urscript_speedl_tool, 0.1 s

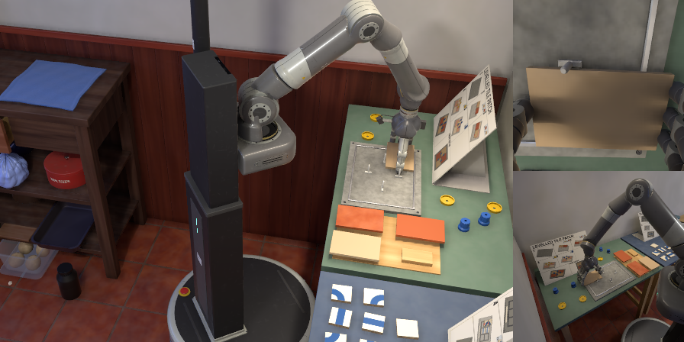R 525 1354 1784, 0 100 2, 21 -2 98, 142, tips 0 -83 177, 30 82 179, 0 82 179, -30 82 179. Base. Camera 1390, 0 63 78, 100 -1 0

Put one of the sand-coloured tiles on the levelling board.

speedl(in_tool([0.000, 0.000, 0.000, 0.00, 0.00, 0.00]), a=5)
rq_move(19)
set_thumb([0.000, -0.076, -0.015])
set_index([0.000, 0.045, -0.010])
set_middle([0.000, 0.045, -0.010])
set_ring([0.000, 0.050, -0.010])
set_base([0.000, 0.000, 0.00])
